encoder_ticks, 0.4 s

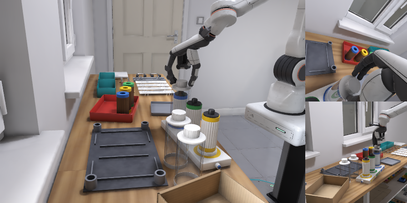R joints 3 -9 124 -54 55 59, 525 -114 227, -1 0 -100, 59 -81 -1, 56, tips 21 28 176, 33 105 178, 9 105 178, -14 57 94, -30 56 84. Torso joints 468. Base. Camera 1004 760 484, -35 -87 -33, -93 37 3
2083,1951,3463,1432,2671,2724,56,21,28,176,33,105,178,9,105,178,-14,57,94,-30,56,84,468,0,0,2048

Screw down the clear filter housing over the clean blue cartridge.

2174,1899,3512,1689,2459,2339,56,21,27,176,33,105,178,9,106,178,-14,58,93,-30,56,83,468,0,0,2048
